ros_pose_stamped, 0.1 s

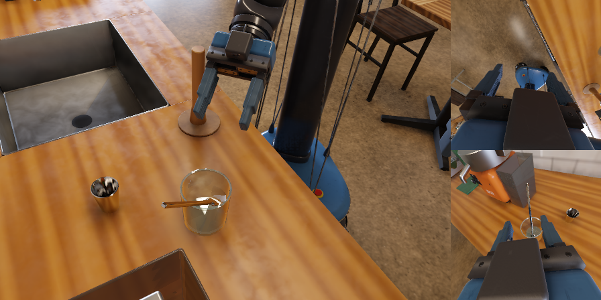R 689 -142 1120, 88 -5 -48, -8 -100 -4, 60. L 683 215 1152, 0 0 -100, 0 -100 0, 94. Camera 1092 -48 1478, -68 -14 -72, -26 96 6
right_pose: {position: {x: 0.6891, y: -0.1421, z: 1.1202}, orientation: {x: 0.859, y: -0.047, z: 0.510, w: 0.002}}
right_gripper: {position: 0.0600}
left_pose: {position: {x: 0.6832, y: 0.2152, z: 1.1520}, orientation: {x: -1.000, y: 0.000, z: 0.000, w: 0.000}}
left_gripper: {position: 0.0940}

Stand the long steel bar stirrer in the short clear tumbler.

right_pose: {position: {x: 0.6813, y: -0.1431, z: 1.1275}, orientation: {x: 0.868, y: -0.042, z: 0.494, w: -0.008}}
left_pose: {position: {x: 0.6831, y: 0.2154, z: 1.1521}, orientation: {x: -1.000, y: 0.000, z: 0.000, w: 0.000}}
